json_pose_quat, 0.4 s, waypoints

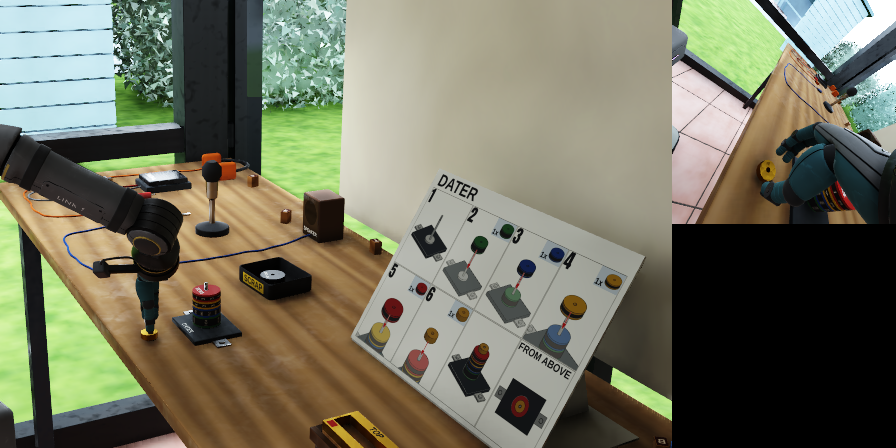R 378 -152 835, 0 0 -100, 56 83 0, 37, tips 13 14 104, 20 64 105, 6 64 105. Base. Camera -360 -1284 1459, 67 67 -33, 71 -70 4
{"arm": {"position": [0.378, -0.152, 0.835], "rotation": [0.001, 0.292, 0.957, 0.000], "gripper": 0.037, "thumb": [0.013, 0.014, 0.104], "index": [0.020, 0.064, 0.105], "middle": [0.006, 0.064, 0.105]}, "base": [0.000, 0.000, 0.000]}

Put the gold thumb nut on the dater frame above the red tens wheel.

{"arm": {"position": [0.379, -0.150, 0.813], "gripper": 0.024, "thumb": [0.013, 0.021, 0.104], "index": [0.020, 0.056, 0.105], "middle": [0.006, 0.057, 0.105]}}
